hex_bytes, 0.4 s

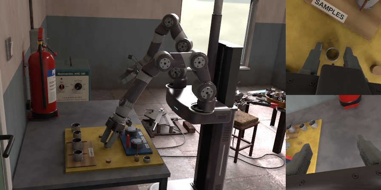R -105 528 1784, -75 52 -40, -37 17 92, 94. L -142 725 1346, -41 87 -27, -56 0 83, 48. Base. Camera 760, 2 33 95, 100 -5 0

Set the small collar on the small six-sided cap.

8008008008008008000008017FC8047FA8077FCC8B800800800
